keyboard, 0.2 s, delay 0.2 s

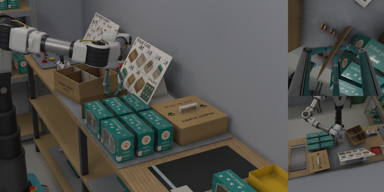R -157 927 2090, 0 100 0, 46 0 -89, 23, tips 0 -18 199, 16 9 200, -16 9 200. Base. Camera 1044, 0 41 91, 100 -1 0

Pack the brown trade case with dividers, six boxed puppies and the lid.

> f1 x8 thumb 0 4 1 index -4 -3 0 middle 5 -2 0
